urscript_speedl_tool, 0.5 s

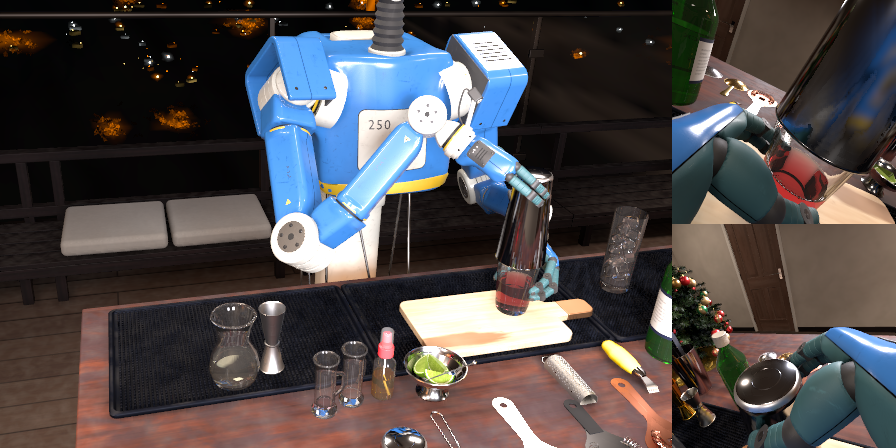R 369 485 1178, 75 61 25, 32 0 -95, 64, tips 16 7 125, 21 87 126, 4 87 125. L 383 690 1185, -68 38 -63, -68 1 73, 63, tips 15 -7 124, 21 -85 125, 4 -84 125. Camera 770, 2 44 90, 100 -5 0

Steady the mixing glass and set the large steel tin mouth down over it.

speedl(in_tool([0.000, 0.000, 0.000, 0.00, 0.00, 0.00]), a=5) # right
rq_move(23) # right
set_thumb([-0.002, -0.072, 0.005]) # right
set_index([0.001, 0.054, 0.003]) # right
set_middle([0.001, 0.037, 0.002]) # right
speedl(in_tool([0.000, 0.000, 0.000, 0.00, 0.00, 0.00]), a=5) # left
rq_move(128) # left
set_thumb([0.000, 0.000, 0.000]) # left
set_index([0.000, 0.000, 0.000]) # left
set_middle([0.000, 0.000, 0.000]) # left
